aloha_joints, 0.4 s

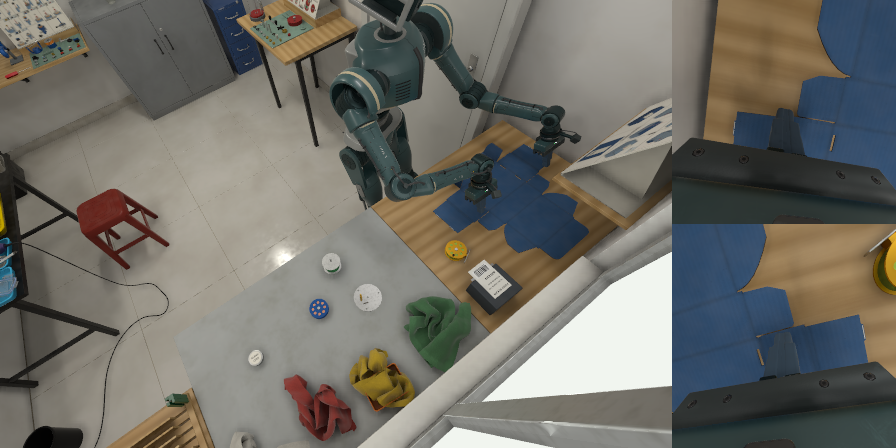R joints 55 20 -77 84 38 -82 81, 519 -78 51, 32 -9 -94, -30 -95 -2, 0. L joints 38 9 -6 62 14 -80 -17, 624 267 52, 33 -5 -94, -29 -95 -5, 0. Torso joints 470. Base. Camera 601 -867 1116, -40 33 -86, 77 63 -11
[0.669, 0.166, -0.105, 1.079, 0.246, -1.399, -0.294, 0.00, 0.955, 0.342, -1.343, 1.466, 0.669, -1.436, 1.418, 0.00, 0.470, 0.000, 0.000, 0.000]

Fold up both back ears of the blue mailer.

[0.739, 0.160, -0.116, 0.951, 0.234, -1.332, -0.312, 0.00, 0.964, 0.362, -1.341, 1.433, 0.682, -1.406, 1.379, 0.00, 0.470, 0.000, 0.000, 0.000]
